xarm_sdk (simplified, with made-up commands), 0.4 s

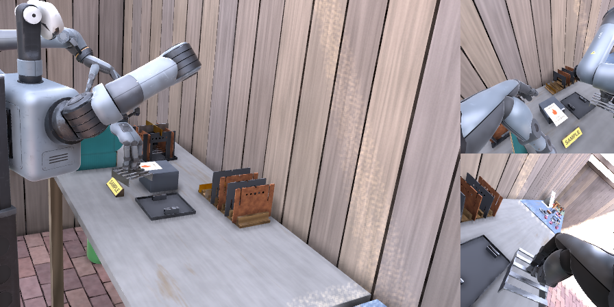R 303 -143 169, -4 -11 -99, -19 -98 12, 0, tips 16 41 122, 24 54 125, 6 58 124, -13 50 121. L 418 164 331, -21 -41 -89, -86 51 -4, 96, tips 17 13 122, 29 -106 123, 6 -107 125, -18 -107 121. Camera -645 -1295 751, 74 59 -33, 65 -75 10
right.set_servo_cartesian([303.4, -143.0, 169.2, 173.2, 1.2, -11.0])
right.set_gripper_position(0)
right.move_thumb(16.4, 41.3, 122.4)
right.move_index(24.1, 53.9, 125.0)
right.move_middle(5.6, 57.6, 124.1)
right.move_ring(-12.9, 50.4, 121.3)
left.set_servo_cartesian([418.5, 164.3, 331.3, -177.6, -27.6, -122.1])
left.set_gripper_position(850)
left.move_thumb(16.9, 12.6, 122.0)
left.move_index(29.1, -106.0, 123.5)
left.move_middle(5.6, -106.9, 124.6)
left.move_ring(-18.0, -107.0, 121.0)

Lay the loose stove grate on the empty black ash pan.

right.set_servo_cartesian([332.5, -151.4, 169.5, 172.7, 0.9, 6.0])
right.move_thumb(24.4, 74.2, 103.4)
right.move_index(22.1, 29.9, 112.8)
right.move_middle(5.6, 45.8, 118.2)
right.move_ring(-13.4, 51.2, 121.4)
left.set_servo_cartesian([418.4, 164.6, 331.3, -177.6, -27.6, -122.1])
